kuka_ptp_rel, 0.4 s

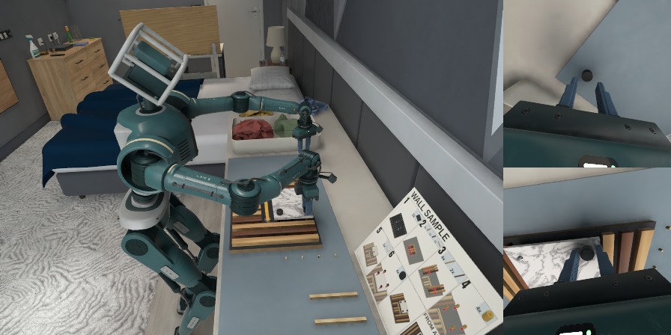R joints 80 24 -85 71 81 -87 -140, 557 -132 79, 0 0 -100, 11 -99 0, 32. L joints 84 29 -93 39 -89 82 -51, 626 331 70, 0 0 -100, -87 -49 0, 33. Torso joints 377. Base. Camera 358 -1075 858, 0 85 -53, 100 -4 -5

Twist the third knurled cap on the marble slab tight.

R: PTP_REL {A1 0.02, A2 -0.08, A3 -0.01, A4 -0.06, A5 0.00, A6 -0.08, A7 -20.02}
R: GRIP(0.0)
L: PTP_REL {A1 0.00, A2 0.05, A3 0.01, A4 0.07, A5 0.00, A6 -0.01, A7 0.02}
